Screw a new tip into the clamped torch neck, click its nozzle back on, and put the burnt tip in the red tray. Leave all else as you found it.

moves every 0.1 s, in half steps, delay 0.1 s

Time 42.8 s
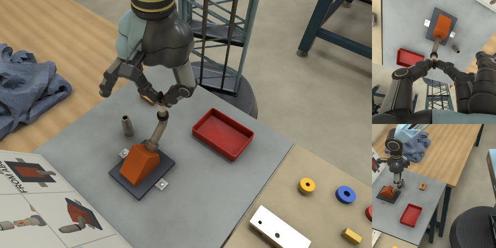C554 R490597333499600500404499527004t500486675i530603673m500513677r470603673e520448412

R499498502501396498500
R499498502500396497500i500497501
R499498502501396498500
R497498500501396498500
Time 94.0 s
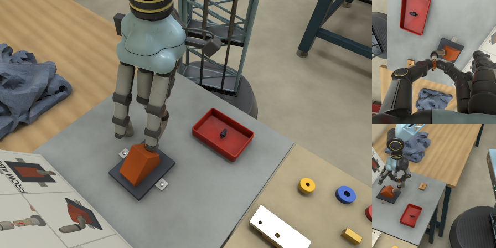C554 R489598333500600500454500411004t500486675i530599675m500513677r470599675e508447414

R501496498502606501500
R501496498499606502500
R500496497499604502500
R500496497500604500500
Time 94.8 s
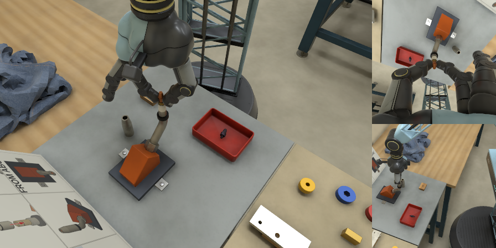C554 R490598333500600500408500540004t500486675i530599675m500514677r470599675e526450410

R498494499500604500500
R497494500500604500500
R497494500500578500500
R497494500500538500500
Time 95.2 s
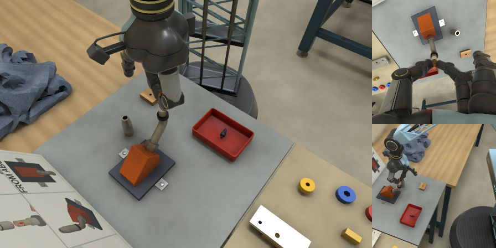C554 R490598333501600500452500588004t500486675i530599675m500514677r470599675e536452407

R497494500500510500500
hold
R500500500500500500500
hold
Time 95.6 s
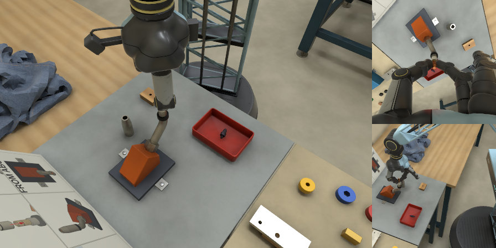C554 R490598333500600500477500597004t500486675i530599675m500514677r470599675e538453407

hold
hold
R499498502
R499498502500498500500t500519491m500470484
R499496502499496502500t500502499m500497499
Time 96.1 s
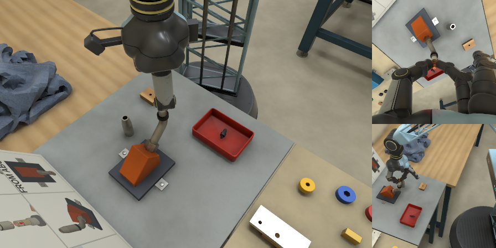C554 R490598333501600500477500597004t500486675i530599675m500514677r470599675e538453406

R499494502499492502500t500499500m500500501
R499494502500488500500m500501500
R499498502500480500500t500500499
R500500500500468500500t500500499m500500499
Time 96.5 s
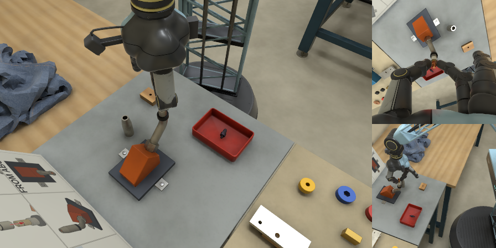C554 R490597333500600500471500596010t500483675i530599675m500516678r470599675e538453407

R500498500500446500500t500497499m500503499
R499498502501420498500m500503499
R499500502501402498500m500503499
R500500500500396500500i500503498m500501500r500503498
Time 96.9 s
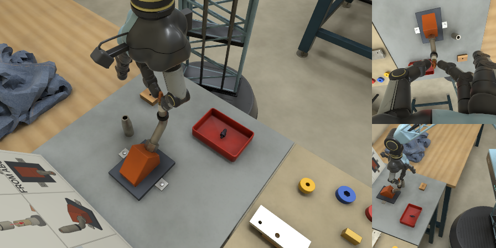C554 R490597333500600500432500573015t500480674i530599675m500518677r470599675e533451408

R501500498500396500500t500499500
R500498500501396498500t500499501i500511493m500500501r500511493
R499500502501396498500t500498501i500516490m500501501r500516490
R500500500500394497500t500498501i500516489r500516489
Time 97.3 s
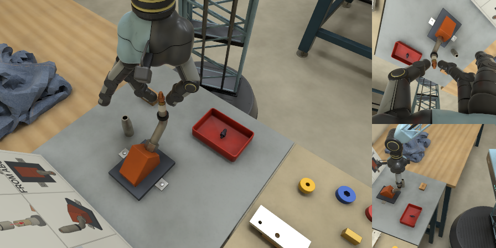C554 R490597333500600501400500507017t500479675i530606671m500519677r470606671e524449411

R500500500498394499500t500498501i500513490m500501501r500513490
R500498500500396500500i500509493r500509493
R499500502501396498500i500506495r500506495
R500500500501396498500
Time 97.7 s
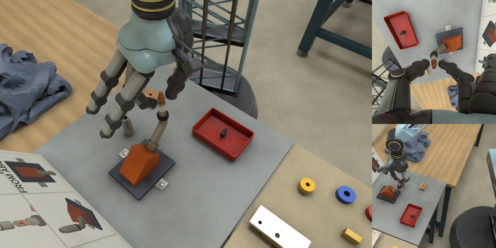C554 R490597333499600500423499437020t500478676i530623659m500521678r470623658e515448413

R497500500501396498500r500501499
R500500500500396500500i500501499r500502498
R500500500500396500500
R500500500501396498500
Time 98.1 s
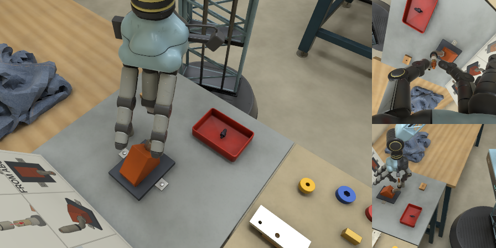C554 R490597333500600500487500401020t500477676i530624657m500521678r470623659e506447415

R499500502501396498500r500503497
R500500500501396498500
R500500500500396500500
R500500500500396500500
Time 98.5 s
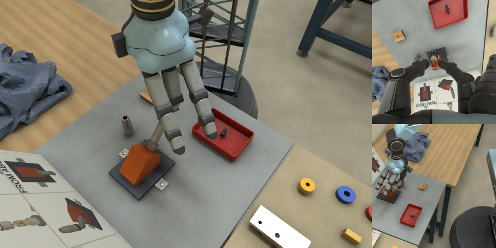C554 R490597333500600500551500414020t500477676i530625657m500521678r470622659e497448417

R500500500501396498500
R500500500501396498500
R498502499501396498500
R500502500500396500500
